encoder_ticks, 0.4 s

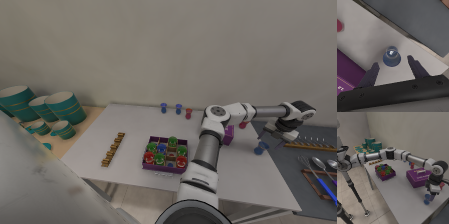R joints -11 93 90 71 88 91 -36, 814 -258 113, 0 0 -100, -39 -92 0, 72. Torso joints 632. Base. Camera 243 41 632, 66 37 -65, 49 -87 0
1921,3101,3070,2852,3047,3079,1635,72,632,0,0,2048

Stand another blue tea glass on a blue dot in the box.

1914,3067,3096,2859,3070,3043,1634,72,632,0,0,2048
